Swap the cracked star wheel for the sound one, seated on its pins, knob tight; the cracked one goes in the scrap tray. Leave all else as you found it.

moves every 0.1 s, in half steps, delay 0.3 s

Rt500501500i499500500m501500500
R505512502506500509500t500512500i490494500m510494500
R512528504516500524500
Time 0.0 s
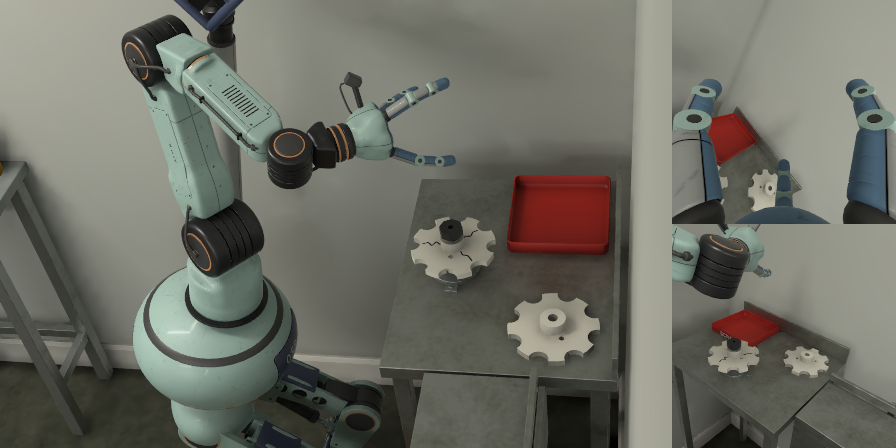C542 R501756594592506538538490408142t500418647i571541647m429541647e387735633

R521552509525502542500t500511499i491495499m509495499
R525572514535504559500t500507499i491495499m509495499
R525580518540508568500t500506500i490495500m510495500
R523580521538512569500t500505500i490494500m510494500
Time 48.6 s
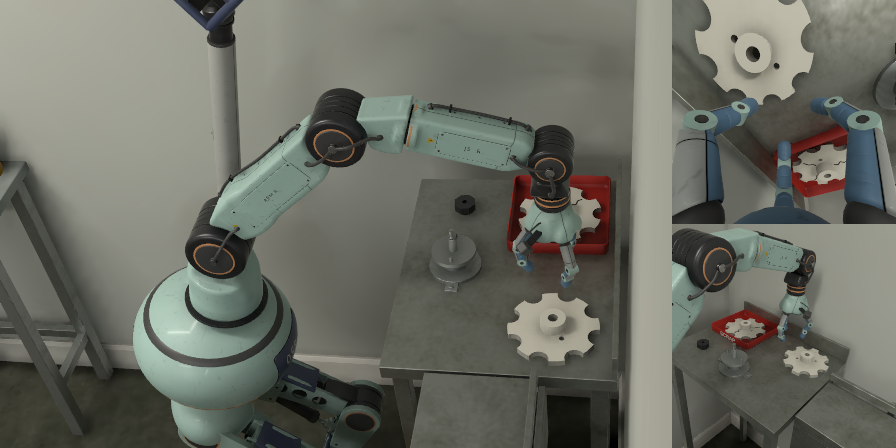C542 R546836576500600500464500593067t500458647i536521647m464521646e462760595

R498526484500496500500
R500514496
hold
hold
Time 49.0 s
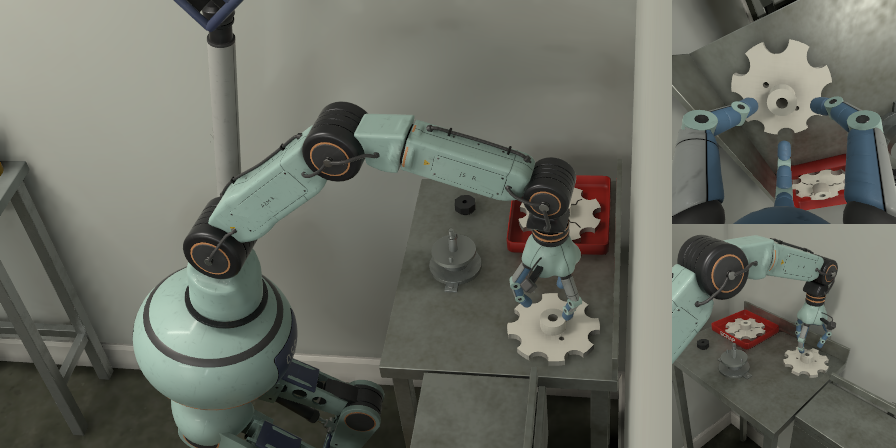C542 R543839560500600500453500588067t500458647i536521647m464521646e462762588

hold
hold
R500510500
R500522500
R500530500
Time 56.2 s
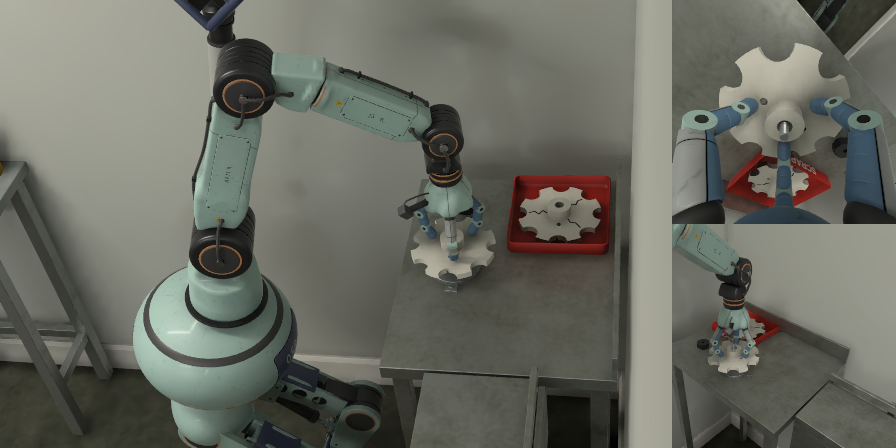C542 R503839607500600500504500600067t500459647i536521646m464521647e427736605

R502436516500490500500
R509442539500480500500
R516468571500464500500
R519490591500454500500
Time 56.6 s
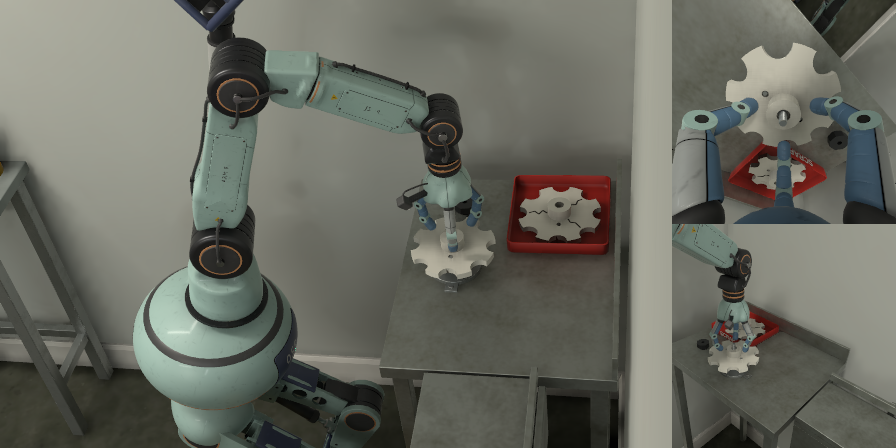C542 R503832607500600500502500600067t500459647i536521646m464521647e424736605

R519500596501450502500
R519502596503450501500
R519504596502452499500
R516516584502458499500
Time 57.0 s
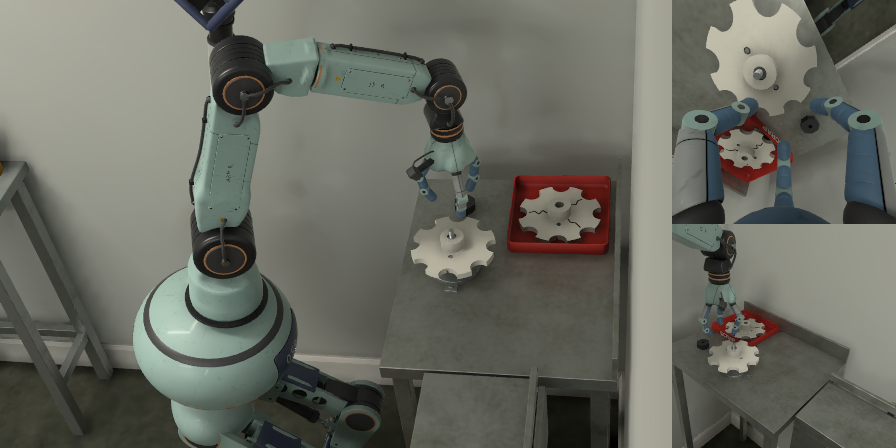C542 R507826623500600499474501597067t500459647i536521646m464521647e425736607

R511538560502470499500
R507554538502480499500
R503558518
R500552504
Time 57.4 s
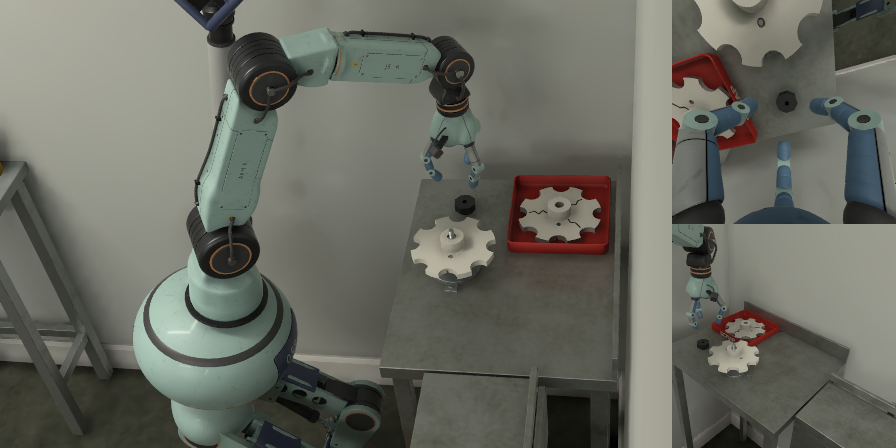C542 R510828642500600499444500583067t500459647i536521646m464521647e433739612

R499544498
R500530500
R500514500
hold
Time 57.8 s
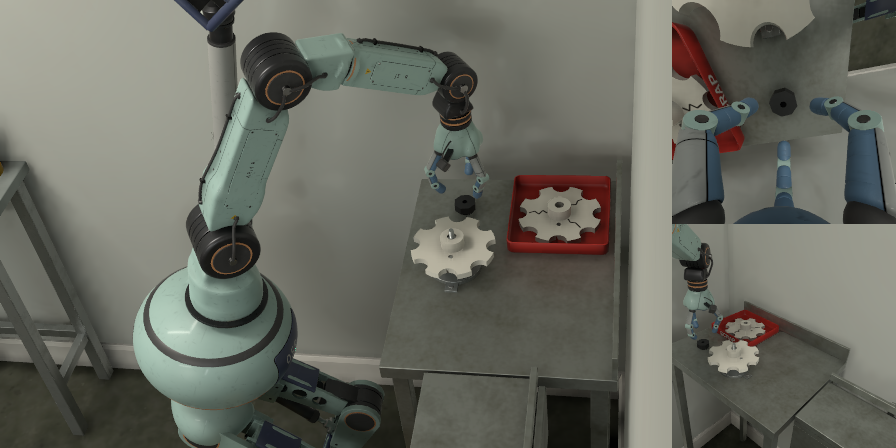C542 R511840646500600500439500579067t500459647i536521646m464521647e438741615

hold
R500500500
hold
hold
hold
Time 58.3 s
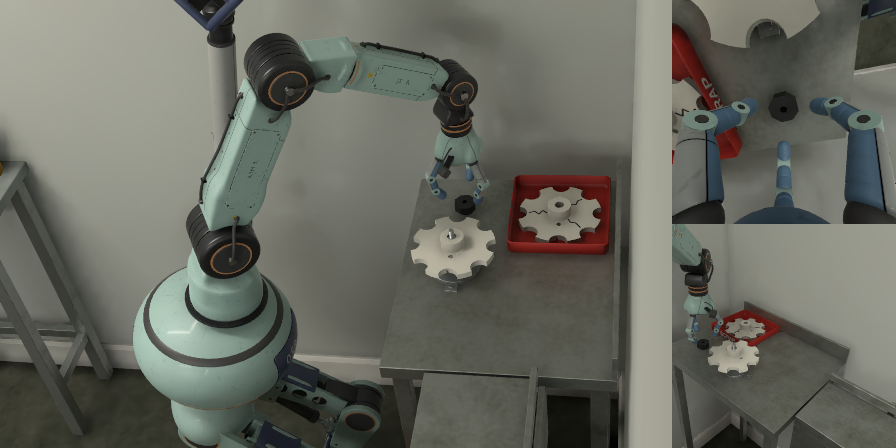C542 R511843646500600500439500580067t500459647i536521646m464521647e439742616

R500512500
R500522500
R500530500
R500530500
R499530498
R499526498
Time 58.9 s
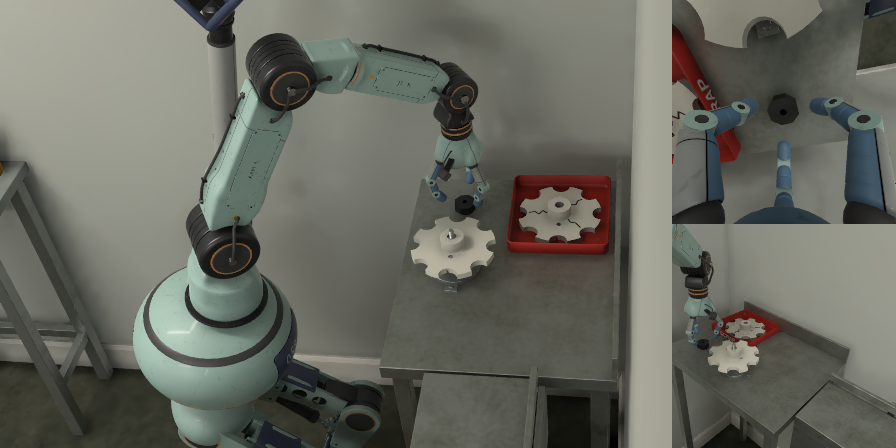C542 R511845646500600500439500580067t500459647i536521646m464521647e440743616

R500514500
hold
hold
Rt500506500i495497500m505497500
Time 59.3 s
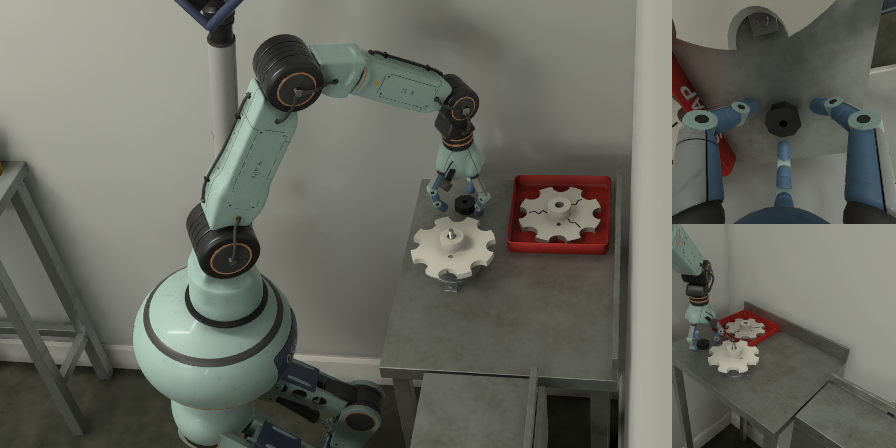C542 R511852646500600500439500580067t500459647i536521646m464521647e443744617

Rt500512500i490494500m510494500
Rt500512500i490494500m511494500
Rt500512500i490494500m511494500
Rt500505500i491495500m509495500
Rt500505500i496498500m505497500
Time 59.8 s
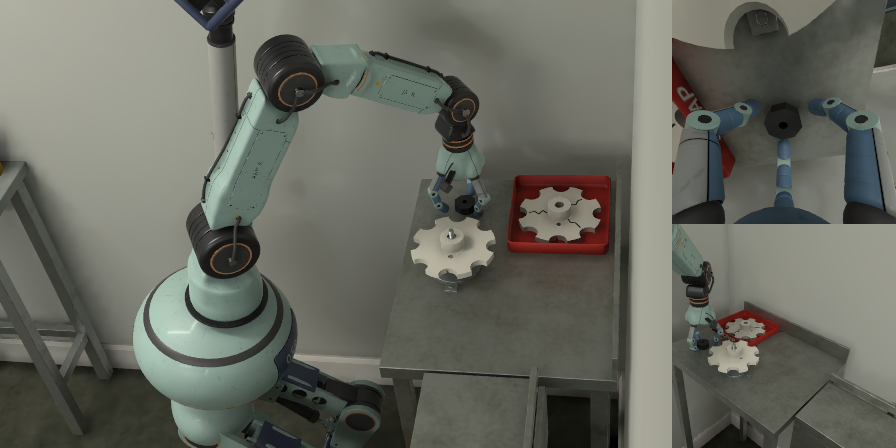C542 R511852646500600500439500580058t500464647i532518646m468519647e443744617

Rt500506498i495497498m507496497
Rt500517493i481490491m520488490
R500498500t500526487i470483481m531482480
R500478500t500526487i470483481m531481480
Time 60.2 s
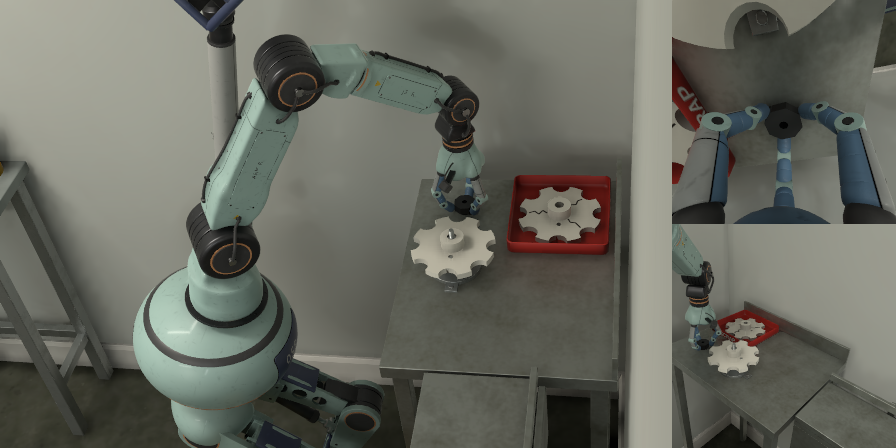C542 R511852646500600500439500580039t500473647i524513647m476514648e443744617

R500456500t500523489i474484484m527483483
R502430499t500518492i480487489m521486488
R502412499500498500500m522486488
R499402492500494500500t500521490i476485486m525484485
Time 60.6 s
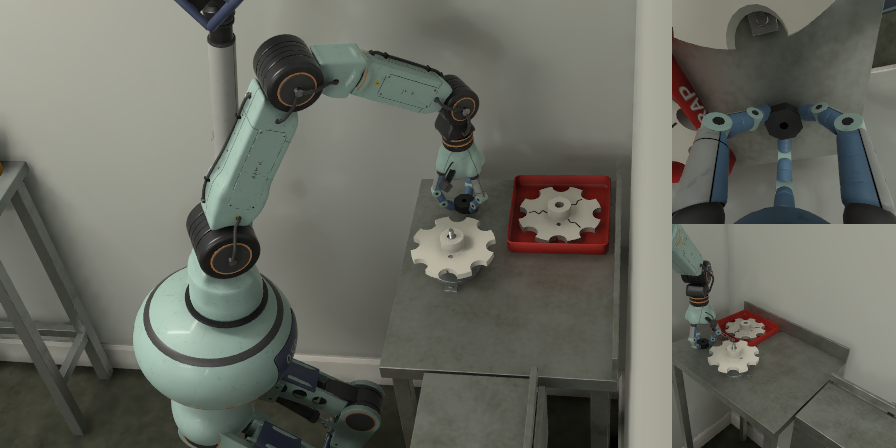C542 R511850646500600500439500580035t500475646i522513646m478514646e442744617

R495408476501488502500t500524488i473483483m528482482
R488436442501472502500t500527486i470482480m531480479
R482468412501456502500
R480490396500448500500i470482481
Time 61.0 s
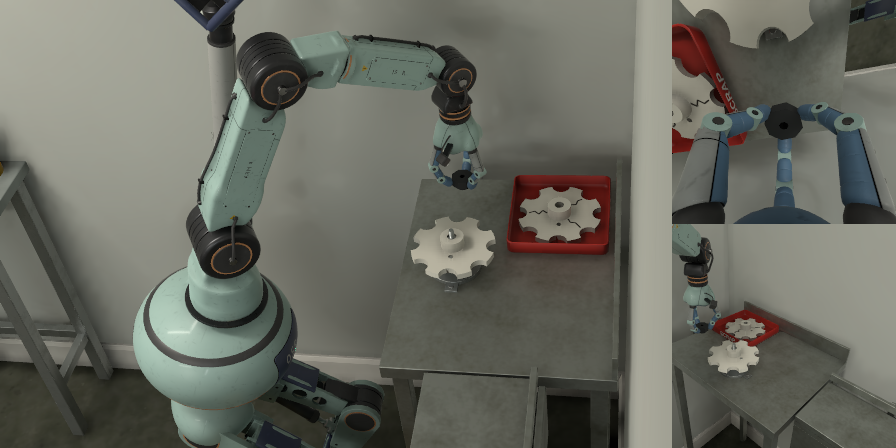C542 R511833645501600500438500578035t500475646i522513646m478514646e435740614

R478498392500444500500i471481481
R479500399498446501500
R480502407498452501500
R486510432498466501500
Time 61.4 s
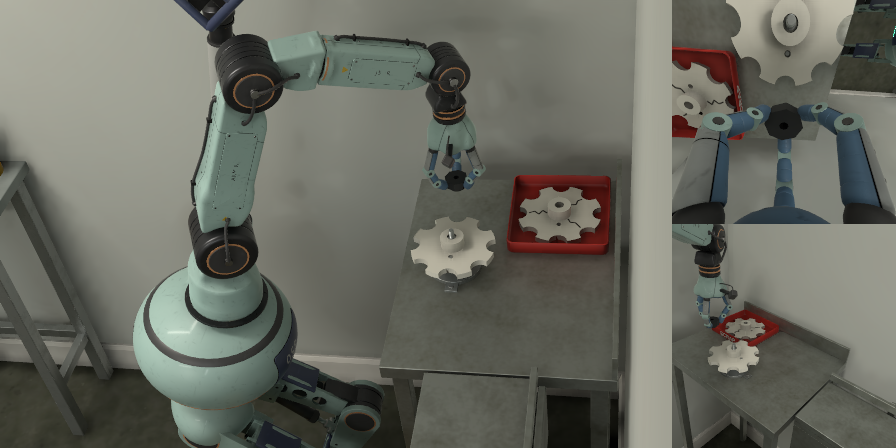C542 R507824628500600501418500557035t500475646i522513646m478514646e427736608

R492514458498478501500
R497512482t500524488i473483483m528481482
R500504494500496500500t500519492i479486489m522485488
hold
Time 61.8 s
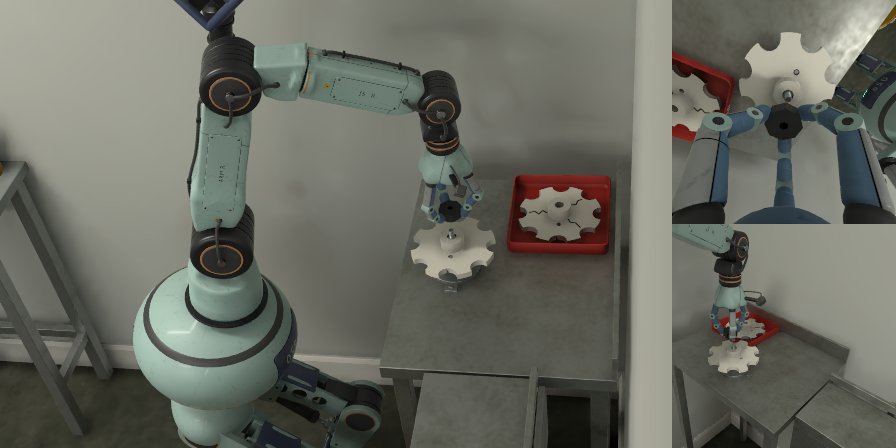C542 R503824609500600501404500527035t500475646i522513646m478514646e421734605

Rm522484487
hold
hold
R501508502
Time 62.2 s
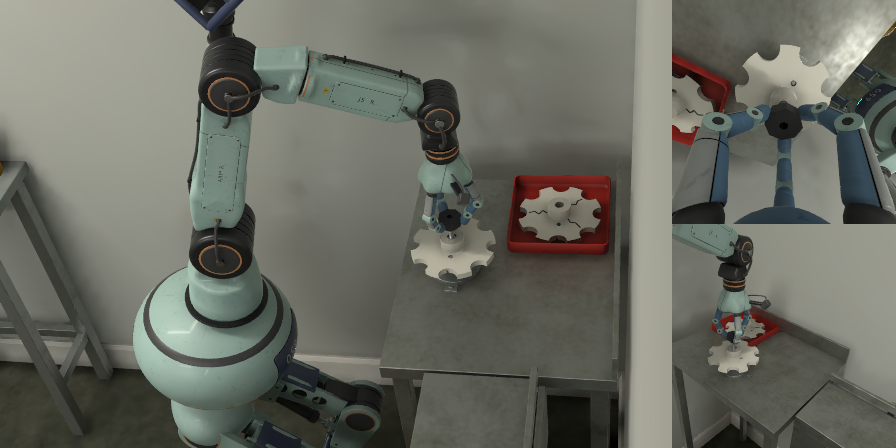C542 R503826606500600500402500522035t500475646i522513646m478513646e421735605

R501516502
R500518500i480486489m521485488
R500516500
R498516501
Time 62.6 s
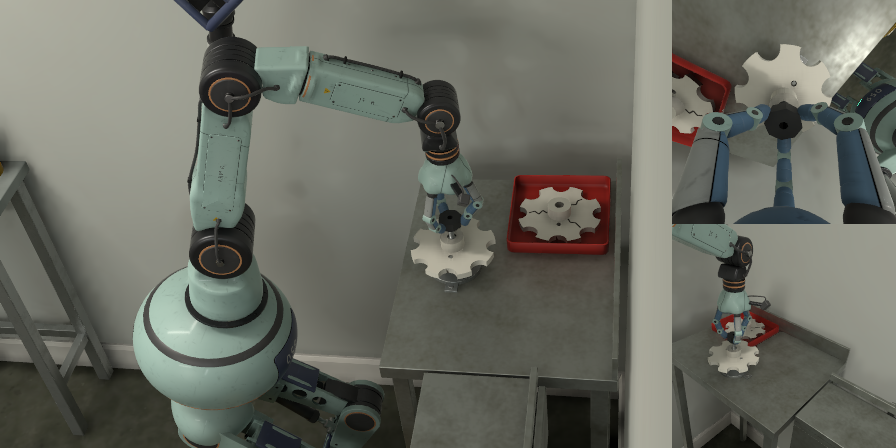C542 R503827607500600500402500522035t500474646i522513646m478513646e421735605

R500516500
R500510500
Rt500520491i478485488m523484487
Rt500523489i475483485m526482484
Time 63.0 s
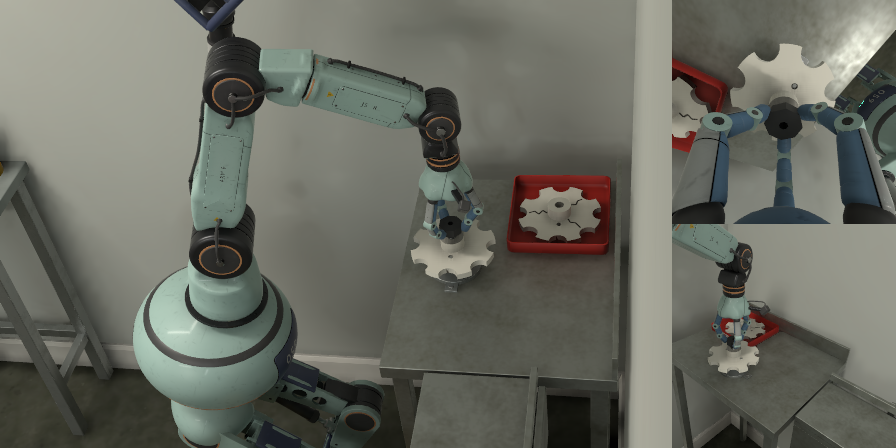C542 R503831607500600500402500522035t500474647i522513646m478513646e423735605

Rt500525487i473481482m529480481
Rt500526486i471480481m530479480
hold
Rt500527486i471480480m530479479
Ri470479480m531479478
R500504500500508500500t500528485i469479478m532478477
R500504500498544501500
R500502500498582501500
R500504500500600500500
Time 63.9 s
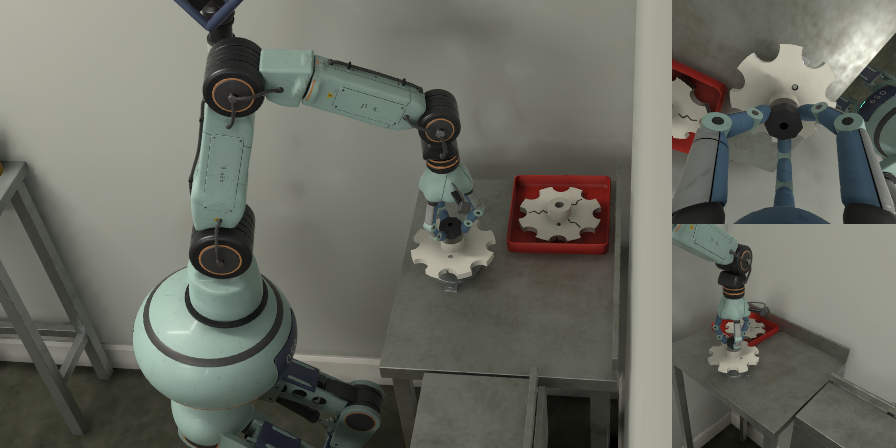C542 R503831607500600500402500522035t500475646i522513646m478513646e423735605

R500504500500606500500
R500502500500608500500m531477477
R500504500500606500500
R500504500500606500500
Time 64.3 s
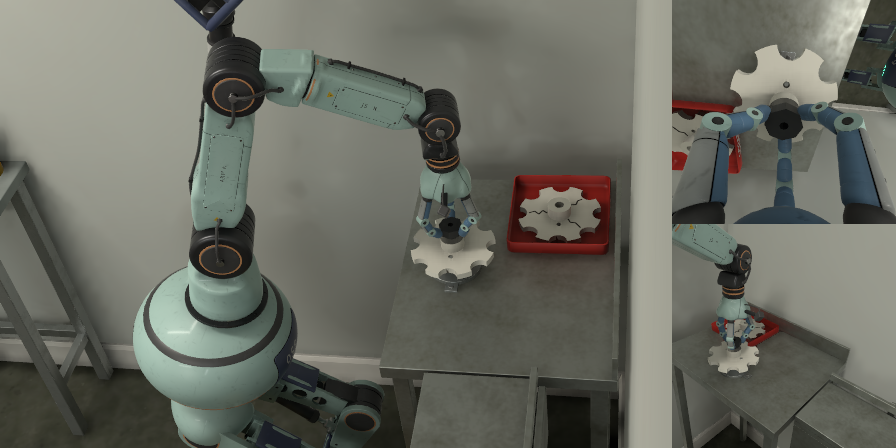C542 R503831607501600500425501566035t500475646i522513645m478514646e423735605

R500502500498606501500
R500502500498606501500
R500504500500606500500
R500504500500604500500
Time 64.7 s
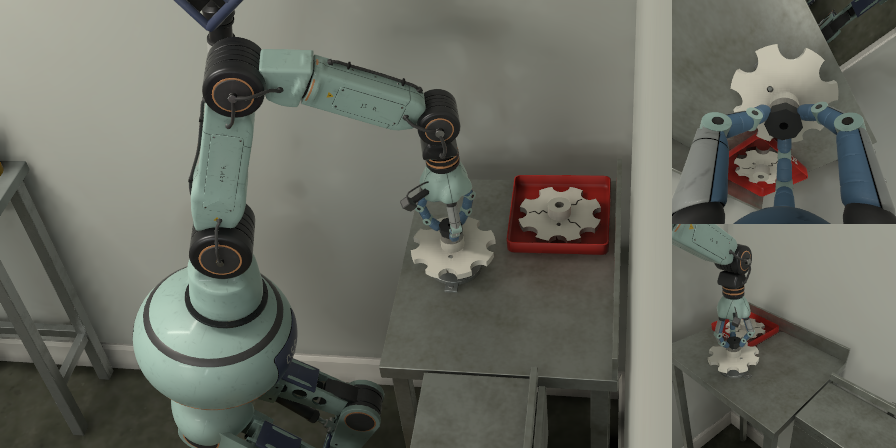C542 R503831607501600500493500600035t500475646i522513645m478513646e423735605

R500502500500606500500
R500502500500606500500
R500504500500606500500
R498504501500604500500
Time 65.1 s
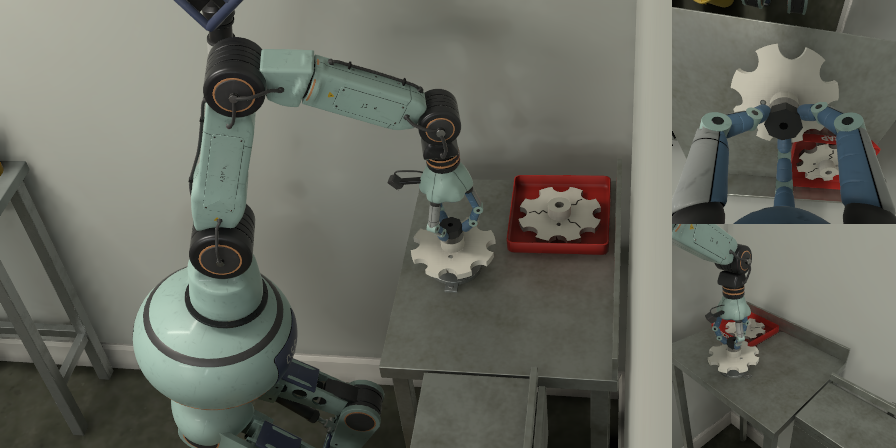C542 R503831607500600500565500576035t500475646i522512645m478513646e423735605

R498502501500604500500
R498502501498606501500
R498504501498606501500
R498504501499606498500
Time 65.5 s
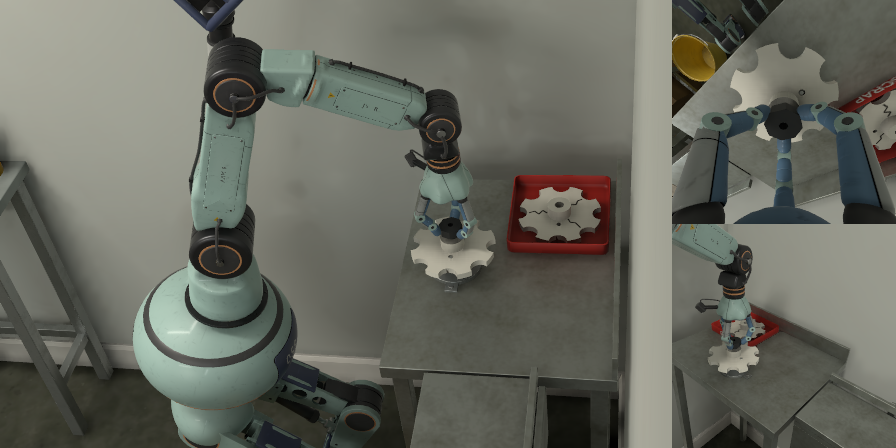C542 R503831607500600500600500508035t500475646i522512645m478513646e423735605

R498502501499606498500
R500502500500604500500
R501504502498604501500
R499504503498606501500
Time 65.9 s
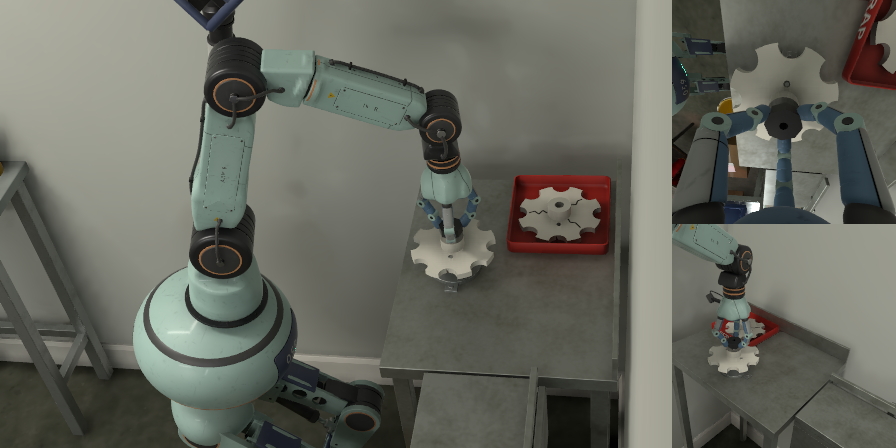C542 R503831606500600500577500436035t500475646i522513645m478513646e423735605

R501502502500604500500t500529485m531476477
R501502502500604500500
R501504502498604501500
R501504502498606501500
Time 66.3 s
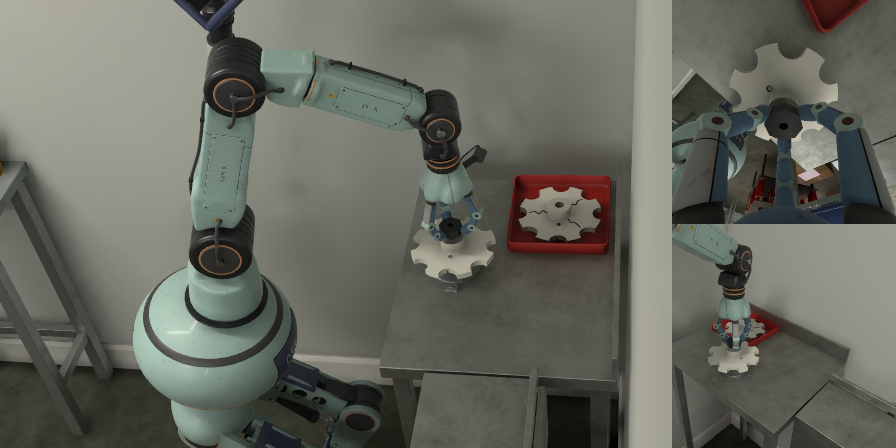C542 R503832606500600500509500400035t500475646i522513645m478513646e423735605

R501502502498598501500
R501502502498562501500
R501504502500524500500
R501502502500504500500
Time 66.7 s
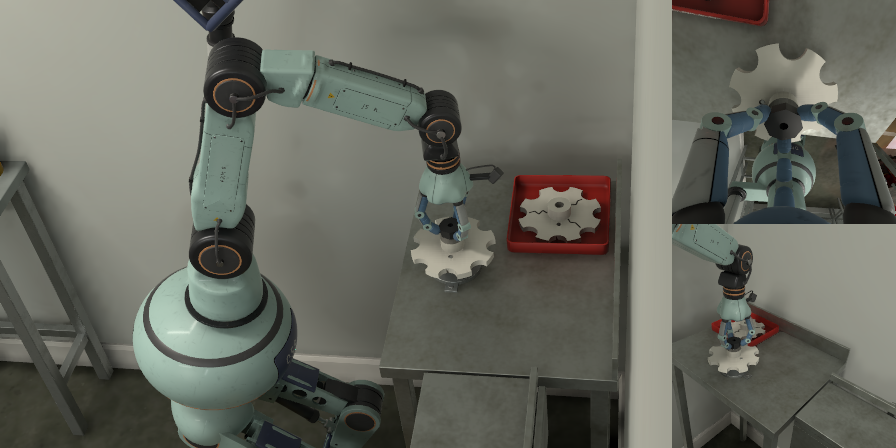C542 R503832606500600500437500422035t500475646i522513645m478513646e423735605

hold
Rt500523489i476483485m525482484
R501504502500496500500t500508497i491494496m509493496
R501504502500494500500t500499500i501500500m499500500
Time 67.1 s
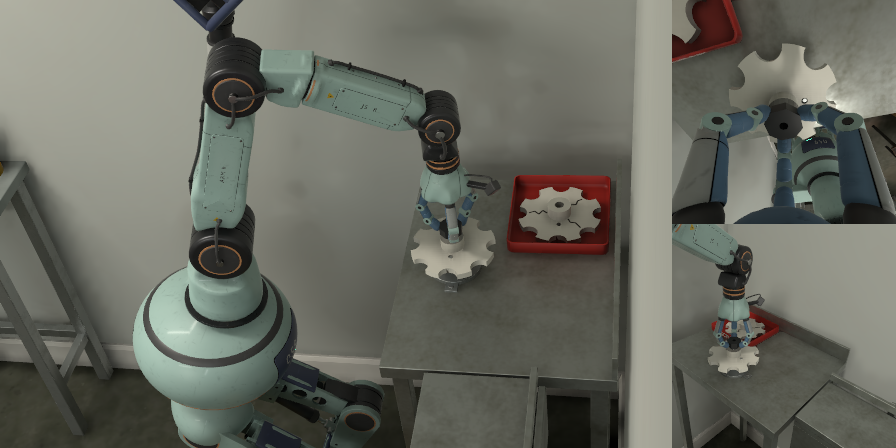C542 R503832606500600500418500443035t500475646i522513645m478513646e423735605

Rt500497500i502501500m498501500
Rt500495500i504502500m496502500
R500502500t500490500i509504500m491505500
R500500500500490500500i510505500m491505500
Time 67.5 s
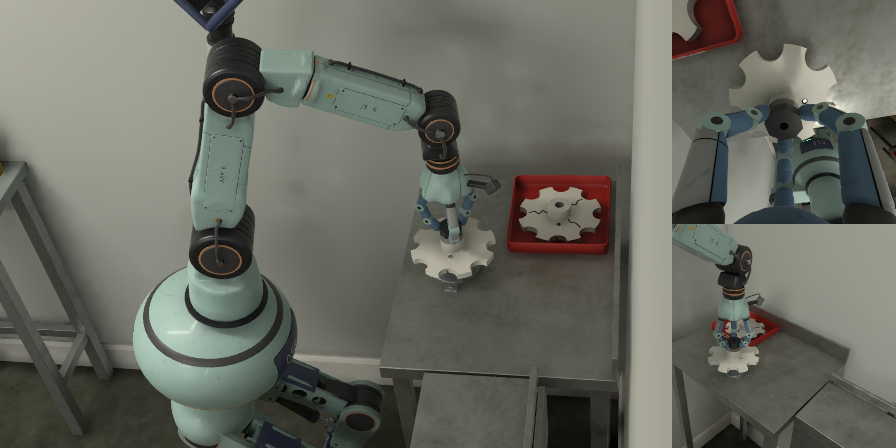C542 R503832607500600500419501441039t500473646i524515646m476514646e423735605

R500500500500458500500i506503501m494503501
R500500500500424500500i502501501
R500498500500406500500
R500498500501398502500
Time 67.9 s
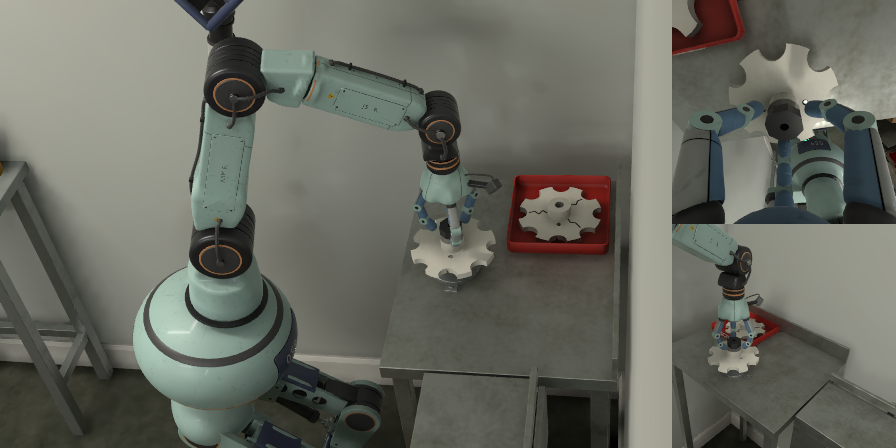C542 R503832607500600500423500436057t500464646i532518646m469518646e423735605

R500500500501398502500t500500501
R500500500502396499500
R500500500502396499500
R500500500500396500500
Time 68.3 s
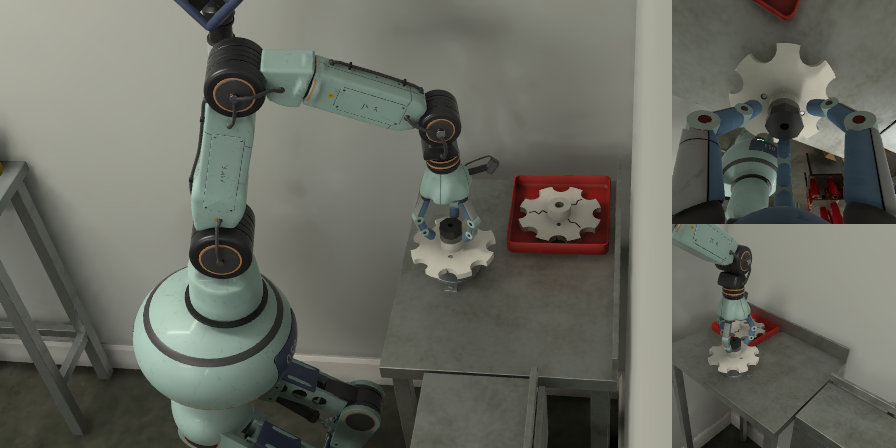C542 R503832607500600500483500401059t500463646i533519647m467519647e423735605

R500500500501396502500
R500500500501396502500
R500500500500396500500
R500500500502396499500
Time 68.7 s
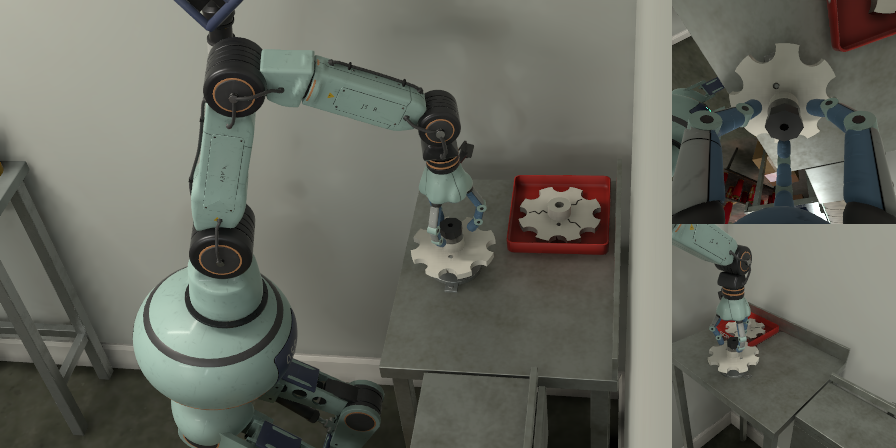C542 R503832607500600500556500417059t500463647i532519647m467519647e423735605

R500498500503398501500
R502498499501396502500
R500500500500396500500
R500500500500394500500
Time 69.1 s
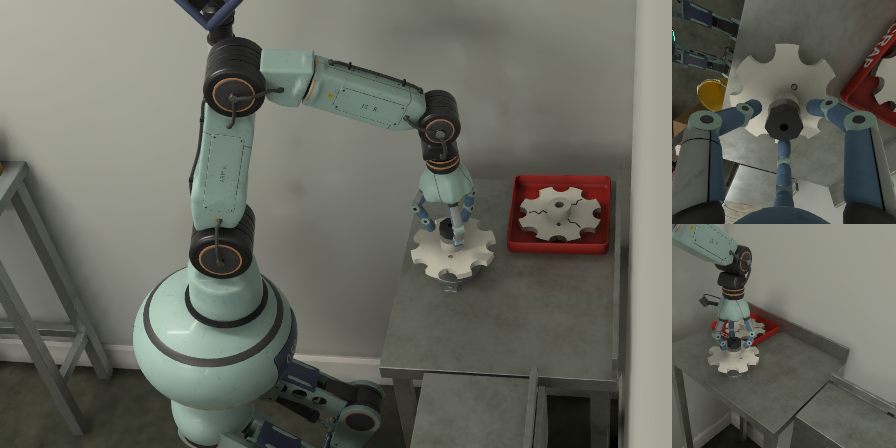C542 R503832607500600500598500481059t500463647i532519647m467519647e423735605

R500500500500396500500
R500500500501396502500
R500500500501396502500
R500500500502398499500
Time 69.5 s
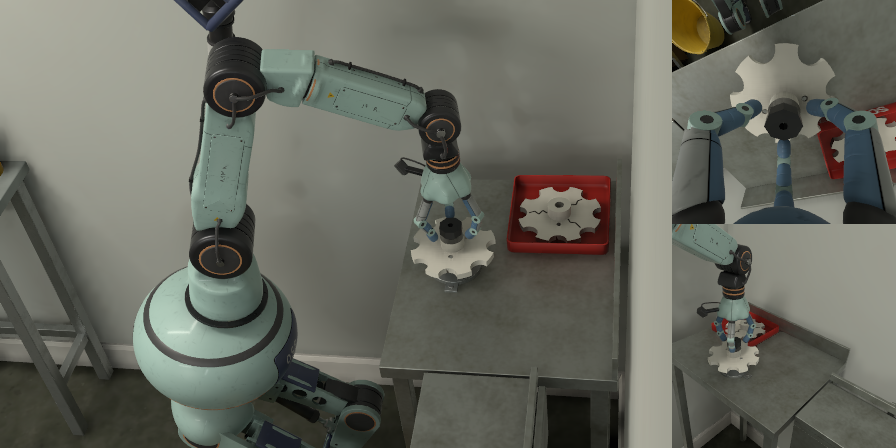C542 R503831607500600500584500555059t500463647i532519647m467519647e423735605

R500500500502398499500
R500498500500396500500
R500498500500398500500
R500500500500398500500
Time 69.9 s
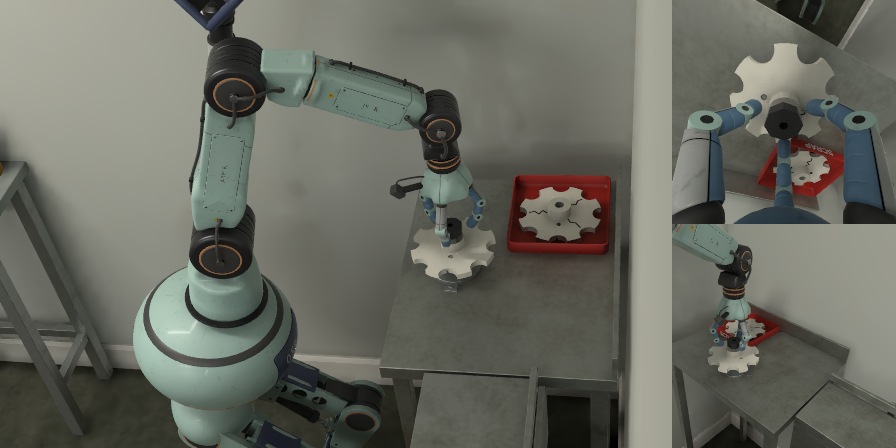C542 R503832607500600500521500598059t500463647i532519647m467519647e423735605

R500500500501398502500
R500500500501404502500
R500500500500440500500
R500500500500478500500
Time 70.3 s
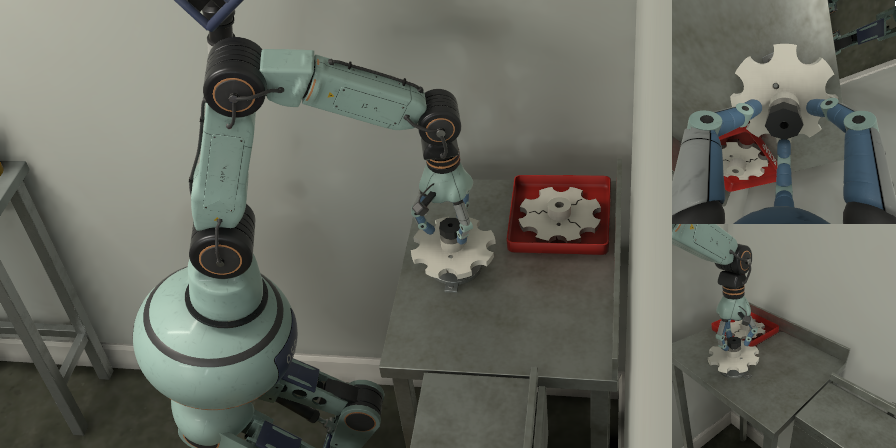C542 R503831607500600500447500585059t500463647i532519647m467519647e423735605

hold
R500500500
Rt500507500i495497500m506496500
Rt500513500i489494500m511493500
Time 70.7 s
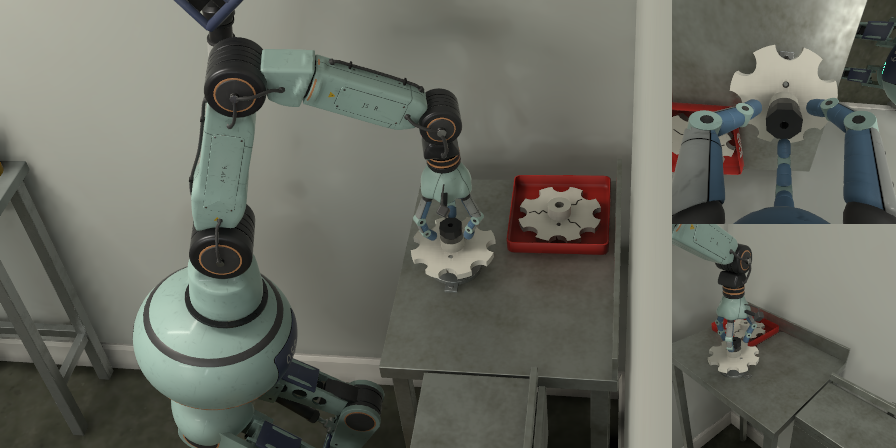C542 R503831607500600500420500560059t500463647i532519647m467519647e423735605

Rt500513500m512493500
Rt500506500i491495500m506497500
Rt500500499i498499500m505497499
Rt500510496i490494496m511494495
Rt500519492i481489490m520488489
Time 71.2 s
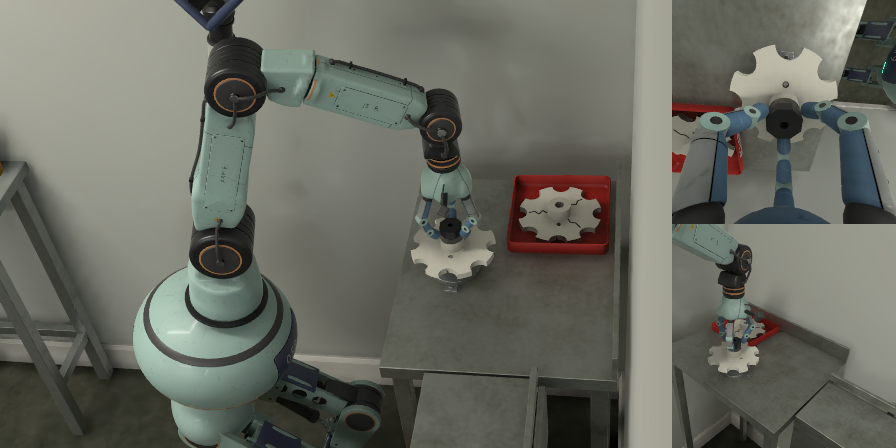C542 R503831607500600500420500560040t500472648i525514647m476514647e423735605

Rt500525489i474485485m527485484
R500500500500508500500t500519493i480489490m520489490
R498500501499542498500t500520492i478487489m522487488
R498500501499580498500t500517493i480489490m519488490
R498500501500600500500
R500500500500606500500t500519492i478489489m521486488
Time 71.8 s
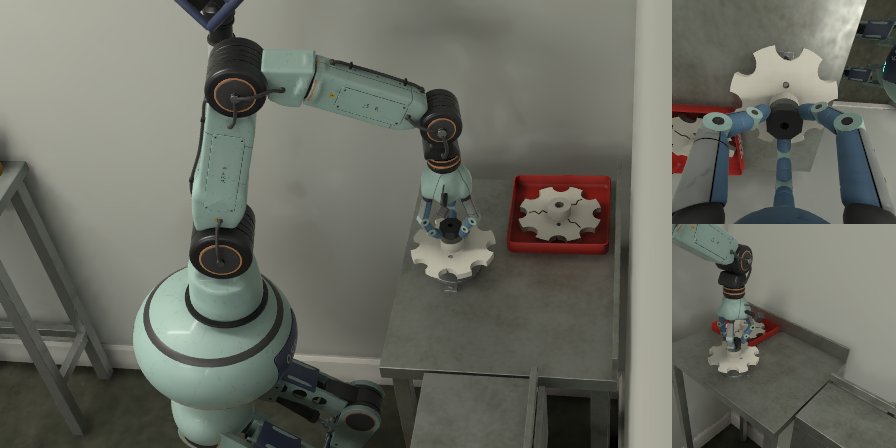C542 R503831606500600500422500562036t500474647i523513646m478513647e423735605

R500500500500606500500t500521490i476487487m524485486
R499500503500602500500t500523489i473486485m526483484
R501500502498602501500
R501500502498604501500
